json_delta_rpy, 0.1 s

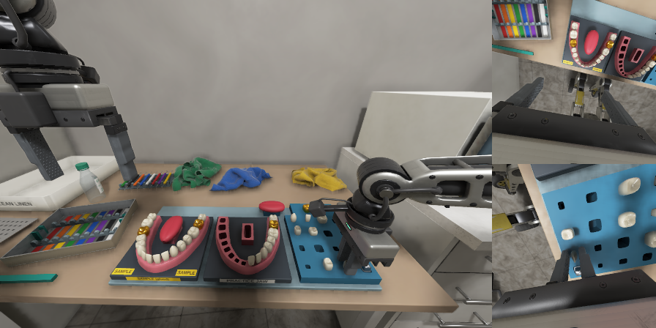R 362 -215 46, 0 0 -100, 100 -1 0, 19. L 352 244 273, 0 0 -100, 0 -100 0, 110. Base. Camera 132 1 393, 90 1 -43, 1 -100 0

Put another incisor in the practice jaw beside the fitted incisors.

{"right": {"grip": 0.00}}
